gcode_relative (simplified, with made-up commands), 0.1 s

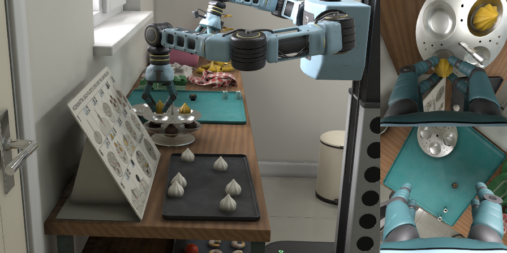R 461 -314 221, 28 20 -94, 57 -82 0, 112, tips 18 -66 131, 19 66 131, -19 66 132, -19 -66 131. L 575 176 121, 0 0 -100, -100 -2 0, 14, tips 19 15 130, 19 -15 130, -19 -15 130, -19 16 130. Base. Camera 400 1782 564, 5 -95 -30, -100 -5 1

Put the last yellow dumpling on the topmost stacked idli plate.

T1 G91 G1 X0.0 Y0.0 Z0.0 A0.0 B0.0 C0.0 S111.2
T2 G91 G1 X-0.4 Y-0.2 Z-5.4 A0.0 B0.0 C0.0 S0.3
